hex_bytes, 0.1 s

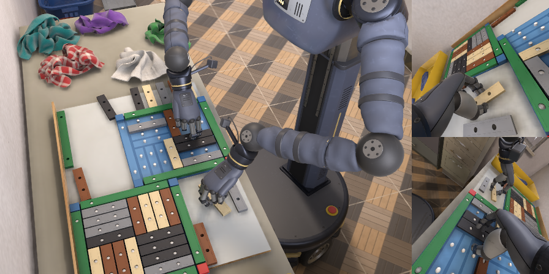R -43 1021 976, -2 100 9, 28 9 -95, 37, tips 15 21 124, 24 73 126, 7 73 126, -10 42 60, -22 40 55. L 25 1045 739, 0 100 1, 84 -1 54, 23, tips 16 -30 124, 24 -68 126, 6 -67 125, -10 -40 63, -21 -39 58. Base. Camera 1810, 0 74 68, 100 0 0

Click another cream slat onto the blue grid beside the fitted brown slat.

802800832800800800A0D8008008008008008008017ED8007F480F80A7F480B8008027FF7D9800800800EBE80180D8098008008008068107FF8018017F08068047F1800800800
